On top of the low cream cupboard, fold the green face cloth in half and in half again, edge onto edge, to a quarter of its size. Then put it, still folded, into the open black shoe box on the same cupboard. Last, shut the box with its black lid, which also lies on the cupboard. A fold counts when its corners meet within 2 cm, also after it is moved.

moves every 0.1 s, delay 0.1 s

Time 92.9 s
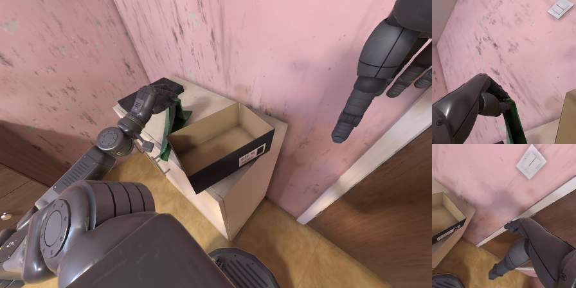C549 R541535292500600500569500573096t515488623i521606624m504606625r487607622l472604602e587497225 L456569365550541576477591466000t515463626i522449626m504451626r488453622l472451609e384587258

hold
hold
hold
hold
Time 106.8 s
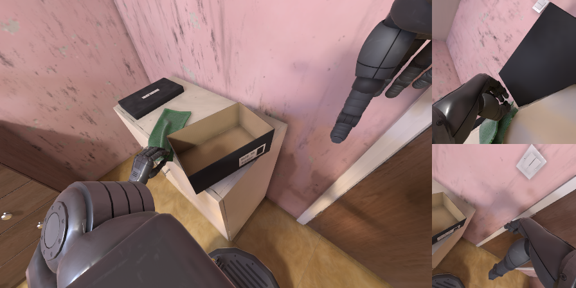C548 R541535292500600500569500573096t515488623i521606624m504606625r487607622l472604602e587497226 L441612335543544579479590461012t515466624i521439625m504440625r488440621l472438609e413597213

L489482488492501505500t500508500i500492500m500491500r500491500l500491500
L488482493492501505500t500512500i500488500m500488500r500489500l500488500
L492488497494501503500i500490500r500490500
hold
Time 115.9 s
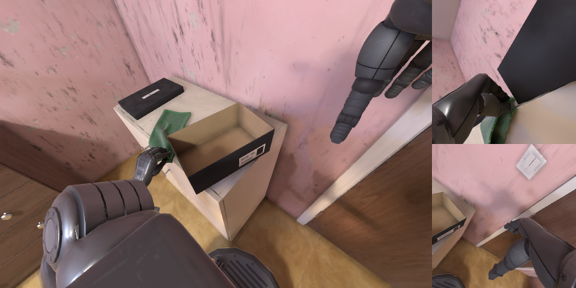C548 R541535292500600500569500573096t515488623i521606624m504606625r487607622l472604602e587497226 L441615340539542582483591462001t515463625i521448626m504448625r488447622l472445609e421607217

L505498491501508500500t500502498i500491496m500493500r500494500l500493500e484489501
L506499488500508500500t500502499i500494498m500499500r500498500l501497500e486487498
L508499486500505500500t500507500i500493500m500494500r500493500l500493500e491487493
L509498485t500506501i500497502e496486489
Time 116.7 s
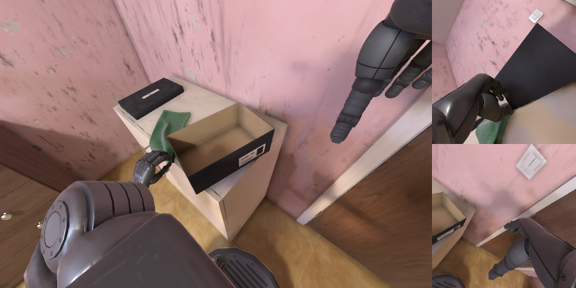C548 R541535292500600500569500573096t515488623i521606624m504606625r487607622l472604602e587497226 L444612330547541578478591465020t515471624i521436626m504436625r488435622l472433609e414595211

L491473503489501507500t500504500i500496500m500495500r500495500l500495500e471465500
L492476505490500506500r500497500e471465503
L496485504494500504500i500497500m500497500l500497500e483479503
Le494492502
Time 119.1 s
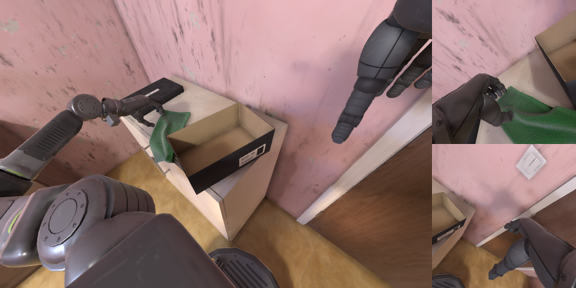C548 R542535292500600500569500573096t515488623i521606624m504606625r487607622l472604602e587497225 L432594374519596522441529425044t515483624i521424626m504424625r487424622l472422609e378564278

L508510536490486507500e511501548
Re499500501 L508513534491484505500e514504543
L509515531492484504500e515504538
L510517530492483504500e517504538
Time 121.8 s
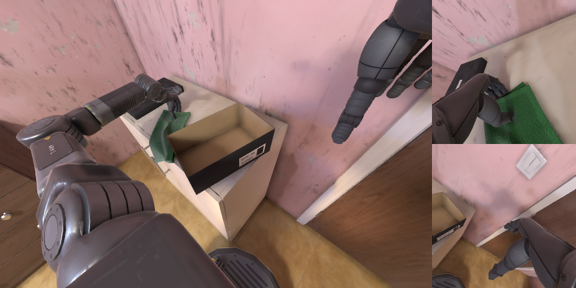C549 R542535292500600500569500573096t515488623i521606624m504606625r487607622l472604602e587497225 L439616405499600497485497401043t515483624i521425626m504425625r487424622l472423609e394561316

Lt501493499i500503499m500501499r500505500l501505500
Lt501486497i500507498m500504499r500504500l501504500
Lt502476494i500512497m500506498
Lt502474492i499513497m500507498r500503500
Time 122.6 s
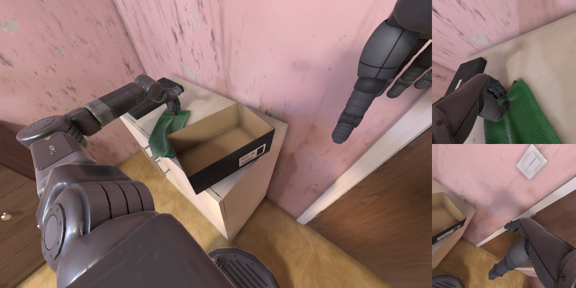C549 R542535292500600500569500573096t515488623i521606624m504606625r487607622l472604602e587497225 L439617405499600497485497401008t516459620i521438624m504435624r488434622l473432609e394561316

Lt501494499i500507499m500504500r500505500l500505500
Lt501492498i500508499r500504500
Lt501487495i500511497m501505499r500503500l500503500
Lt501485494i499512496m501506498r500503500l500503500
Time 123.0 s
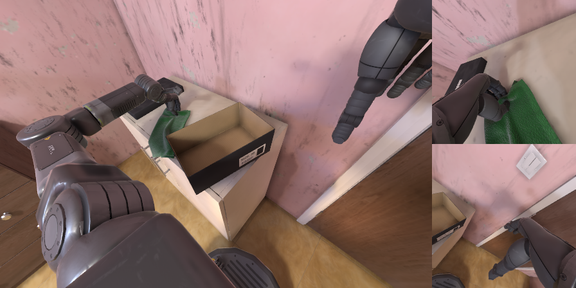C549 R542535292500600500569500573096t515488623i521606624m504606625r487607622l472604602e587497225 L439617405499600497485497401006t516459621i521439625m504438624r488440622l473438609e394561316

Lt502483493i499513496m500507498r500503500
Lm500506498
Li500514495m500506498r500502500l500501500
Lt502482492i500515495m500507498r500502500l500502500
hold
Lr500502500
Lt501481492l500501500
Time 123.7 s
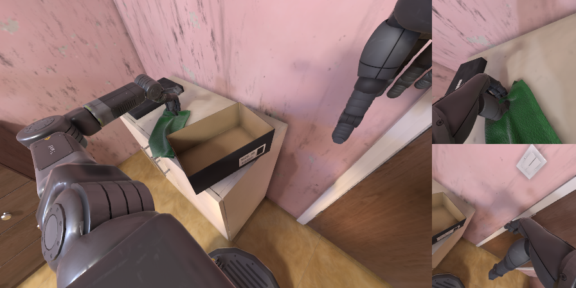C549 R542535292500600500569500573096t515488623i521606624m504606625r487607622l472604602e587497225 L439616405499600497485497401004t517459622i521439625m504440625r487444622l473443609e394561316

Li499515494m501507497l500501500
Lr500502499
Lt501480491i499516494l500501500
hold
Lr500501500
hold
L501497500
L501493501502500500500m500508497
L501490506503500499500
L502488511
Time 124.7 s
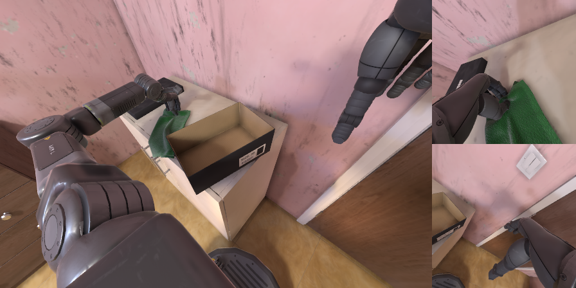C549 R542535292500600500569500573096t515488623i521606624m504606625r487607622l472604602e587497225 L439615405499600498485498401004t517458622i522439625m504441625r487446622l473444609e394561315

L503489518502500499500l500501500
L503491524i498517494r500501500
L503492524
L503489519
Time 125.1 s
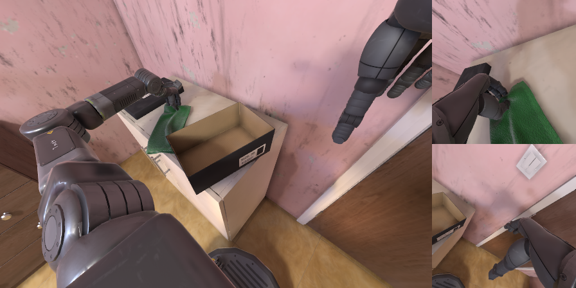C549 R542535292500600500569500573096t515488623i521606624m504606625r487607622l472604602e587497225 L440612413501600500485500401003t517459622i521439626m504441625r487446622l473444609e398555322

L501484506t502479491
L499478490
L497473477m501508497
L497472472i500518494r500501500l500501500
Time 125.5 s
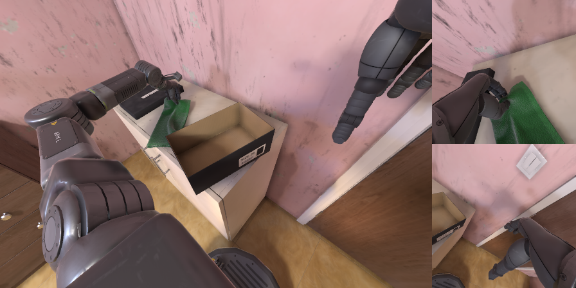C549 R542535291500600500569500573096t515488623i521606624m504606625r487607622l472604602e587497225 L440606414501600500485500401003t516458622i520439626m504441625r487446622l473445609e397557320

L497475469501500500500
L497479465502500500500t502479490i500518493
L497484465502500500500t502478490i499518493m500509496r500501500l500501500e487521477
L497487469502500500500e490514481
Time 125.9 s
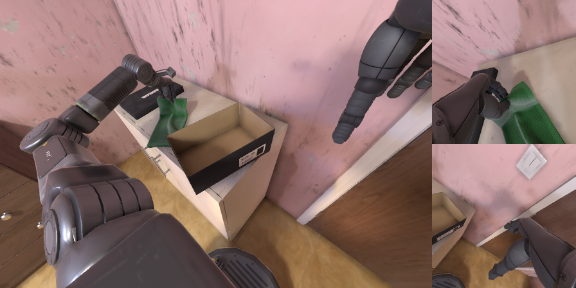C549 R542535292500600500569500573096t515488623i521606624m504606625r487607622l472604602e587497225 L438596402501600503485503401003t517459622i522440626m504441625r487447622l472445609e391567311

L498491478e493509486
L499495489r500501500
hold
hold
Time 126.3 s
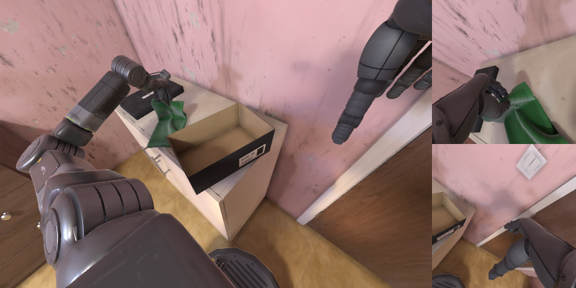C548 R542535292500600500569500573096t515488623i521606624m504606625r487607622l472604602e587497225 L438594395501600504485504401003t517459623i521440626m503442625r487448622l472446609e390569308

L501499499
hold
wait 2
L500499491501500500500
L500499482502500500500
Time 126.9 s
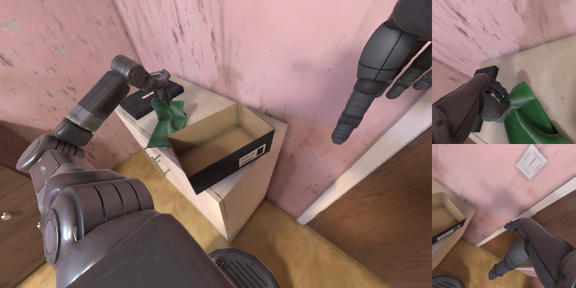C549 R542535292500600500569500573096t515488623i521606624m504606625r487607622l472604602e587497225 L438594395501600504485504401003t517459623i521440626m503442625r487448622l472446609e389570307

L499500471503500500500
L498500463504500499500
L498505460505500499500
L498509462505500499500
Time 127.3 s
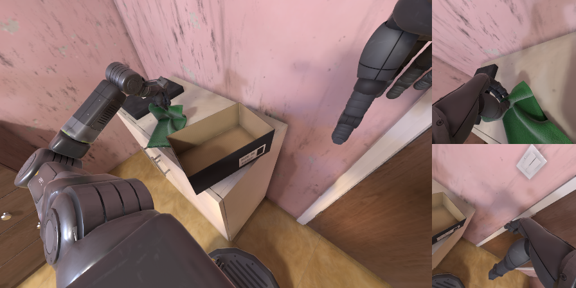C549 R542535292500600500569500573096t515488623i521606624m504606625r487607622l472604602e587497225 L437595383502600509485509401003t517458622i521440626m503442625r487448622l472446609e386579296

L499513466504500500500i499519493
L499514470504500500500e496516465
L499516473503500500500
L499516477502500499500t502478490
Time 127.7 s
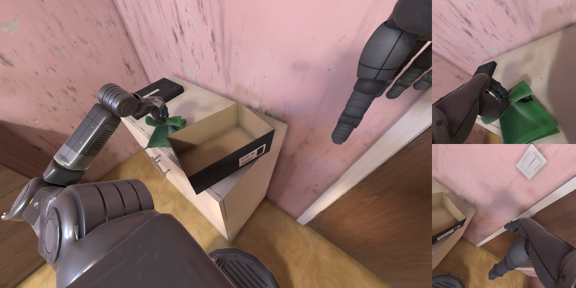C549 R542535292500600500569500573096t515488623i521606624m504606625r487607622l472604602e587497225 L436600370502599515486515402003t517458622i521440626m503442625r487448622l472446609e385586281

L500512482
L501509487501500500500
L501505493l500501500
Lm501509496
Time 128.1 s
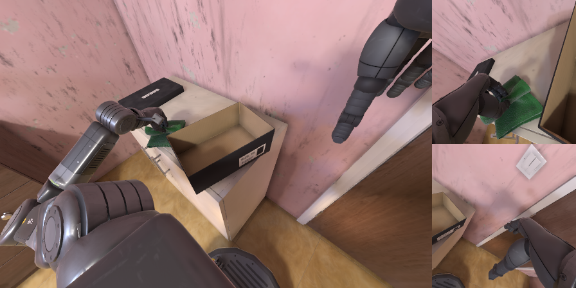C549 R541535292500600500569500573096t515488623i521606624m504606625r487607622l472604602e587497225 L436605364502598517486517403003t517458622i521440627m503442625r487448622l472446609e385589274

hold
hold
hold
L500501498
L500505496
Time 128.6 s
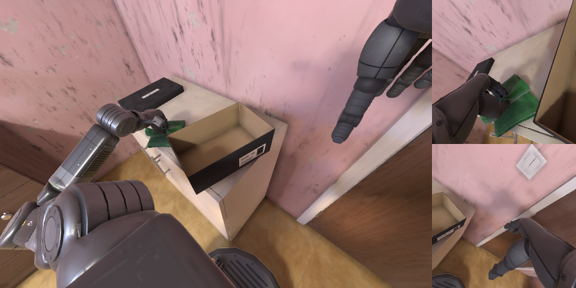C549 R541535292500600500569500573096t515488623i521606624m504606625r487607622l472604602e587497225 L436605363502599517486517403003t517458623i521440627m503442625r487448622l472447609e385589274

L500509493
L500511492
L500510493
L500507495
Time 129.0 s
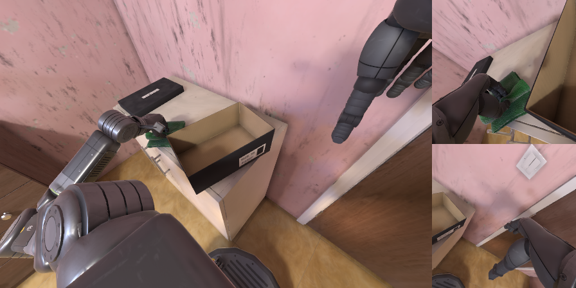C549 R541535292500600500569500573096t515488623i521606624m504606625r487607622l472604602e587497225 L435610361502599517486517403003t517458623i521440627m503442625r487448622l472447609e386591269

L500502496t501484493i499515494m501507497r500499500l500498500
L500500496t499497499i499507497m501502499r500495500l500494500
L500498496t498510502i500498499m500496500r501492499l500489500
L500497496t498508502i499501499m500499500r500493500l500494500
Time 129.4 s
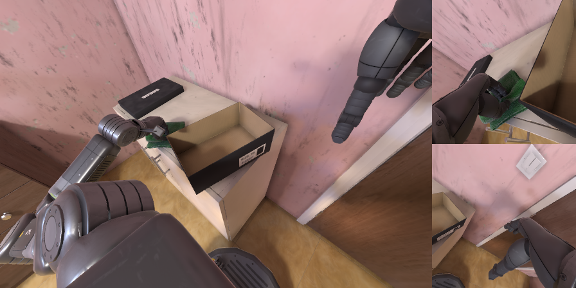C549 R541535292500600500569500573096t515488623i521606624m504606625r487607622l472604602e587497225 L435611359502599517486517403007t517461623i521439626m504440626r487444622l472442609e386592267

L501497496t498513501i500495499m500493499r500491500l500493500
L501497496t499507501i500499500m500498500r500496500l500497500
L500496494t499508500i500494500m500493500r500492500l500492500
L499495491t500501500i500498500m500498500r500497500l500496500
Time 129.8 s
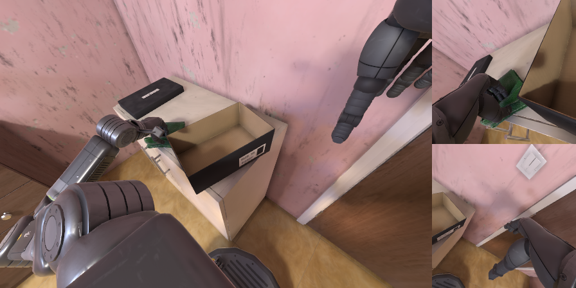C549 R541535292500600500569500573096t515488623i521606624m504606625r487607622l472604602e587497225 L435610358502599517486517403022t515473625i521436625m504436625r488436621l472435609e386592266

L498493485t500505500i500493500m500493500r500492500l500492500
L498492481t501500500i500498500m500499500r500498500l500498500
L498492482t500506500i500494500m500494500r500494500l500493500
L499494486t500507500i500493500m500493500r500493500l500492500
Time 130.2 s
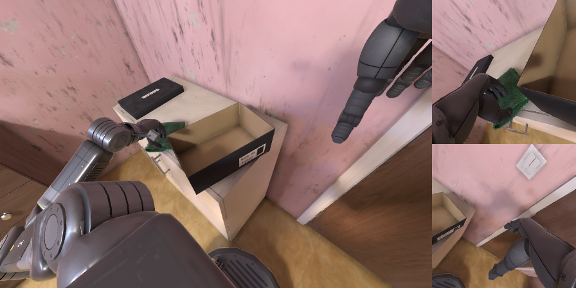C549 R541535292500600500569500573096t515488623i521606624m504606625r487607622l472604602e587497225 L434607351502598517486517403030t515475625i521431625m504431625r488430622l472428609e386592260

L500496492i500493500
hold
hold
hold
hold
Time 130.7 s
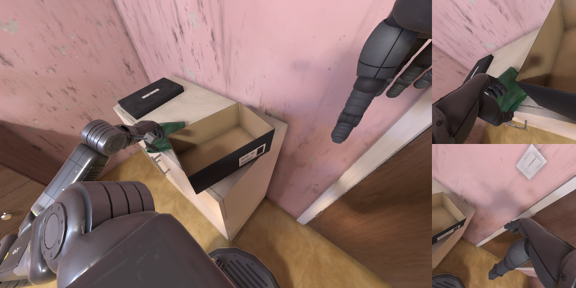C549 R541535292500600500569500573096t515488623i521606624m504606625r487607622l472604602e587497225 L433606349502599517486517403043t515482625i521424625m504424625r488423622l472421609e386591258

hold
L500499500502504499500t500501500i500499500m500499500r500499500
L498498502504507499500t500502500l500499500
L496498503505511498500t500503500i500498500m500498500r500498500l500498500
L496497504507514497500e500495482
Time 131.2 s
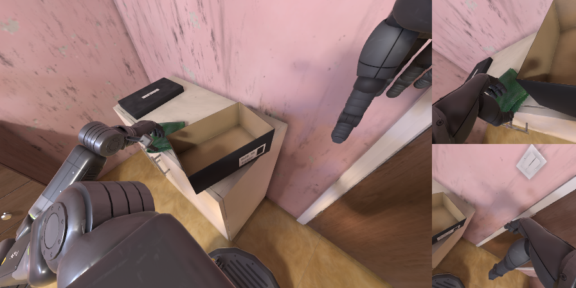C549 R541535292500600500569500573096t515488623i521606624m504606625r487607622l472604602e587497225 L433606350505598521478521405046t515484625i521423625m504423625r488423622l472420609e386591254

L495497505508515497500t500503500i500497500m500497500r500497500l500497500e501496484
L494497505509515497500l500498500e505503488
L494497506508515497500t501503500i500497500m500497500r500497500l500497500e504506491
L495497506508515497500l500499500
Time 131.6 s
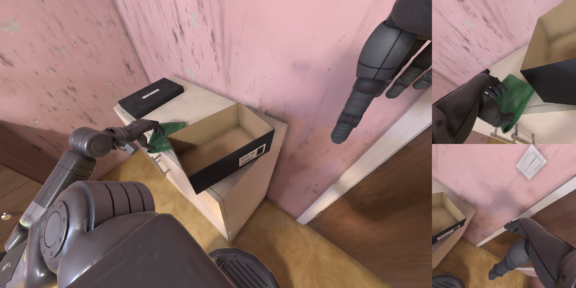C548 R542535292500600500569500573096t515488623i521606624m504606625r487607622l472604602e587497226 L430605353515594530460533415051t515486625i521420625m504420625r488420622l472417610e388592249

L496497505507512497500t500502500i500498500m500498500r500498500l500498500
L497498503505509498500
L499499502503505499500i500499500r500499500
hold
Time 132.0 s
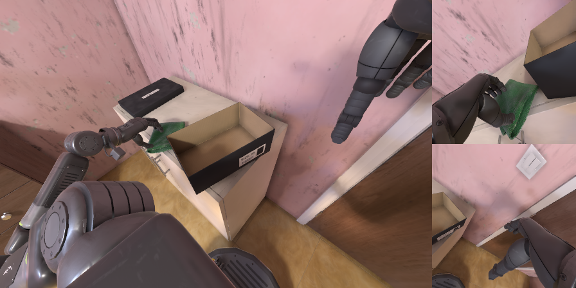C548 R542535292500600500569500573096t515488623i521606624m504606625r487607622l472604602e587497225 L429605355522591534450541424055t515488625i521418625m504418625r487418622l472415609e388593249

L501499500
hold
hold
L499499497502500499500
L496499493504501498500
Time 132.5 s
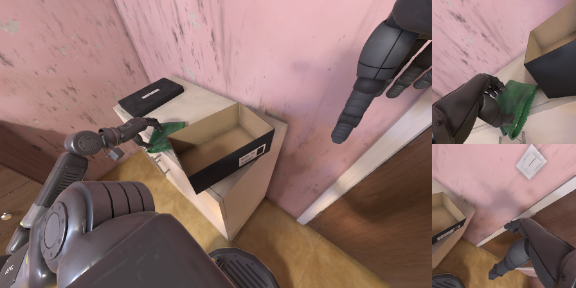C549 R542535292500600500569500573096t515488623i521606624m504606625r487607622l472604602e587497225 L429605354523591535450542424055t515488625i521418625m504418625r487418622l472415609e389593248

L491498487507501495500
L487498482510501493500
L484501478513502491500
L482504476515503489500
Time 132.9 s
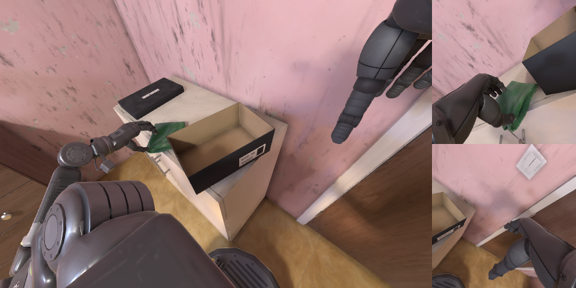C548 R542535292500600500569500573096t515488623i521606624m504606625r487607622l472604602e587497226 L424604348532583546453556432055t515488625i521418625m504418625r487418622l472415609e398601238

L483507476516503488500
L485510478516503489500
L489512481514503490500
L491512484512503492500
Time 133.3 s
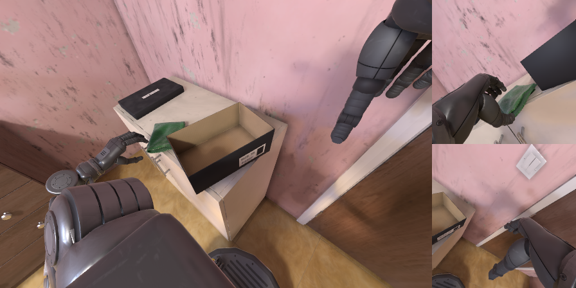C548 R541535292500600500569500573096t515488623i521606624m504606625r487607622l472604602e587497226 L418607340546565561461576448055t515488625i521418625m504418625r487418622l472415609e414613232

L494510489509503494500
L496506493506502496500
L499503497
hold
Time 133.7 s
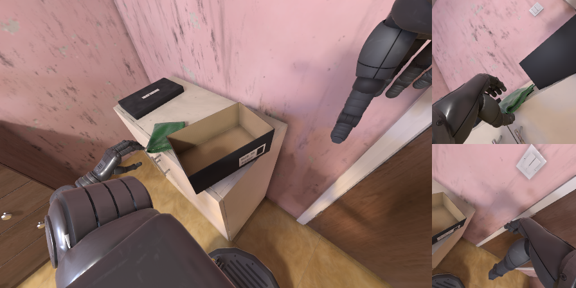C548 R541535292500600500569500573096t515488623i521606624m504606625r487607622l472604602e587497226 L416610336551555565465583457055t515488625i521418625m504418625r487418622l472415609e420617233

hold
hold
L501497502499502501500
L501494503497504502500t500501500i500499500m500499500r500499500l500499500
L501491506495506505500
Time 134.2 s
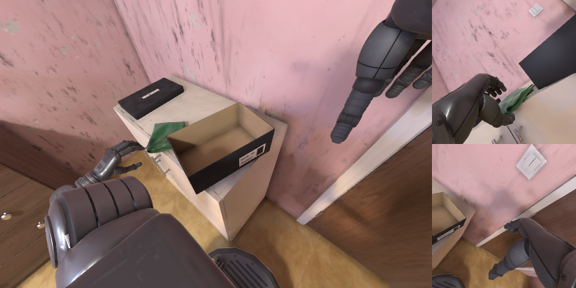C548 R541535292500600500569500573096t515488623i521606624m504606625r487607622l472604602e587497226 L416610337552557563463582456055t515488625i521418625m504418625r487417622l472415609e418616234

L502488508494509507500t500502500i500498500m500498500r500498500l500498500
L502485511493512509500i500498500r500498500
L502483513491513510500t500503500i500497500m500497500r500497500l500498500
L502482514491514511500
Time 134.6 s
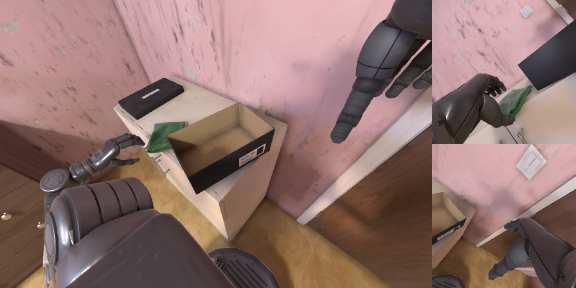C548 R541535292500600500569500573096t515488623i521606624m504606625r487607622l472604602e587497226 L416605340554569549448572455060t515490625i521416625m504416625r487415622l472413609e404609241

L503483515491513511500t500503500i500497500m500497500r500497500l501498500e461468528
L505487516492513512500
L508490518492513513500t500503500i500498500m500498500r500498500l500498499
L510495519494513513500
